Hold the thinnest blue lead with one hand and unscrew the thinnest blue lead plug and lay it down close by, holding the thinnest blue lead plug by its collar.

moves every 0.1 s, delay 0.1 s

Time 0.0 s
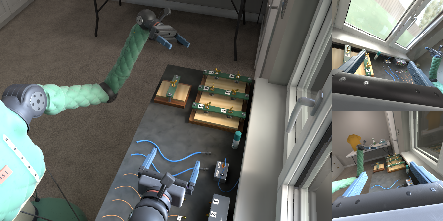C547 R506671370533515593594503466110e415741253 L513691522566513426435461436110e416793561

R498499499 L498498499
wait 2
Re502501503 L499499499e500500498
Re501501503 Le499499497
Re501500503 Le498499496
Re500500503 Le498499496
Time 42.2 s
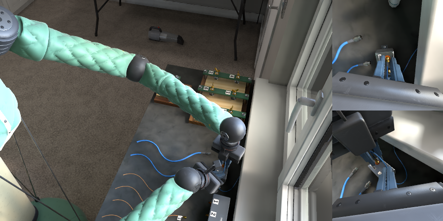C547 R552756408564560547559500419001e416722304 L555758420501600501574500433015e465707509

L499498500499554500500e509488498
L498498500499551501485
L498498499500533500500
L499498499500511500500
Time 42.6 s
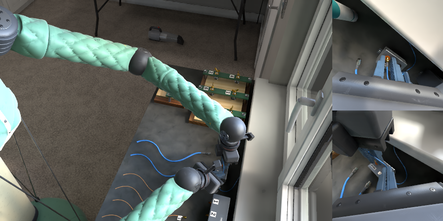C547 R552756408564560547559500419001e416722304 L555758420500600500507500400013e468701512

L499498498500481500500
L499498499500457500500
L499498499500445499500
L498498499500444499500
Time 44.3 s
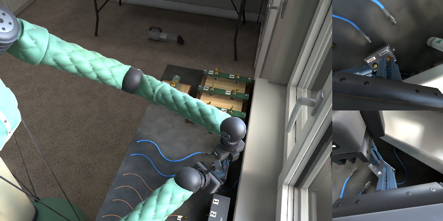C547 R552756408564560547559500419001e416722304 L555758420500600501587500549008e460718502

hold
L499498499499500499510
L499498498499505499507
L499498498500523500500
L499498498500543500500
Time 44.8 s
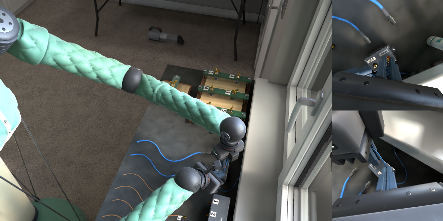C547 R552756408564560547559500419001e416722304 L555758420500600500589500546010e460718503

L499498500500551500500
L498498501500554500500
L499497500499555500500
L499498500500554500500
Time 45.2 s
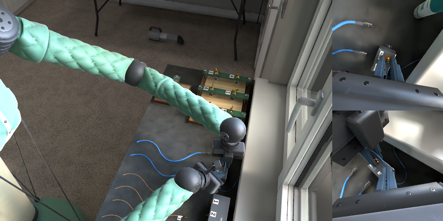C547 R552756408564560547559500419001e416722304 L555758420500600501597500476015e463710508

L499498499500553500500
L499497499500553500500
L498497499500554500500e508489498
L498498499500551500485
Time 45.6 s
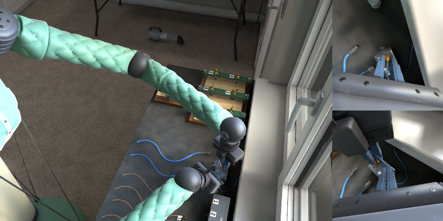C547 R552756408564560547559500419001e416722304 L555758420500600500550500413015e467703512

L498499500500534500500
L499497500500511500500
L499497499499486500500
L499496499499467500500
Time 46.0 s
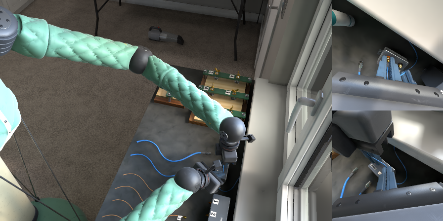C547 R552756408564560547559500419001e416722304 L555758420500600500502500400008e468700513

L499496499500458500500
L499495499500457500500
L499495499500458499500
L499495499500457499500
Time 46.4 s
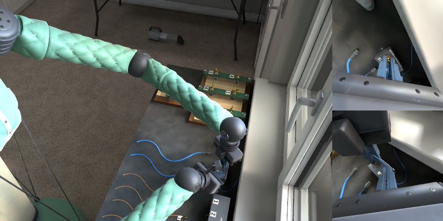C547 R552756408564560547559500419001e416722304 L555758420500600500555500416007e466704512

L499494499500457500500
L499494499500461500500
L499494499500475500500
hold
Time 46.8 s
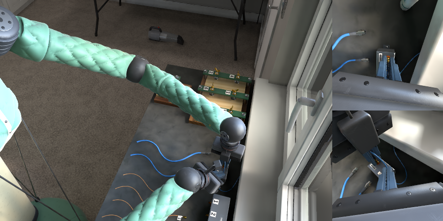C547 R552756408564560547559500419001e416722304 L555758420500600501591500458007e464709509

hold
hold
L499494499500477500500e499509485
L499494499500454500500
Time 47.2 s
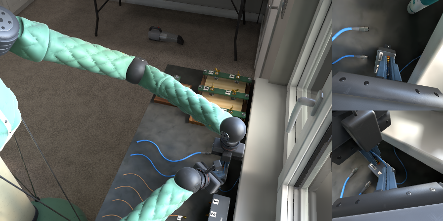C547 R552756408564560547559500419001e416722304 L555758420500600501596500471007e464710508

L499494499500447499500
L499494499500451499500
L499494499499468500500
hold
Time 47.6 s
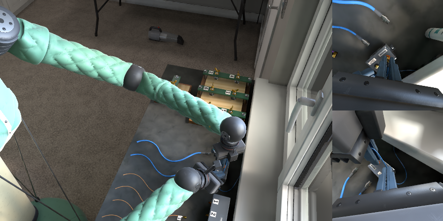C547 R552755408564560547559500419001e416722304 L556757420500600500591500541007e460716503

hold
L499499499501500500500
hold
hold
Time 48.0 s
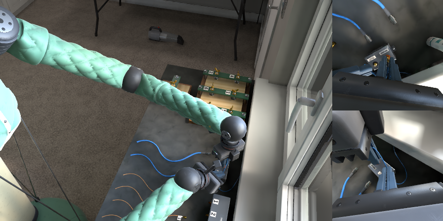C547 R552756408564560547559500419001e416722304 L555757420500600500587500550007e460717502

hold
R497494499 L498494500500503500500
R496491499 L497491499500508500500
R495489497500499500500 L495489497499521500500
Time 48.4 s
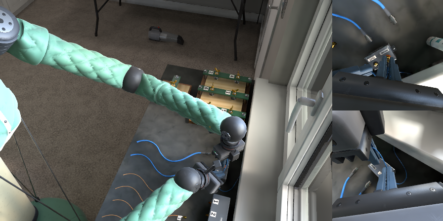C547 R551755408564560547559500419001e416722303 L555756420500600501587500548007e460717503

R492489496 L493491495499533500500
R490491495500499500500 L493492494500537500500
R489493496500498500500 L493494494500539500500
R489493496500498500500 L493495493499540499500
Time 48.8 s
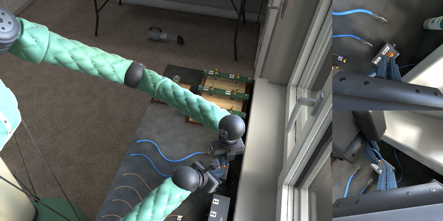C547 R549752406564560548560500420001e415722300 L553753418500600500600500508007e462713506

R488494495500498500500 L493496493499539498500
R487495496500498500500 L493496493498539497500
R488496496500497500500 L492497492497538495500
R489497496500497501500 L492498492497537493500
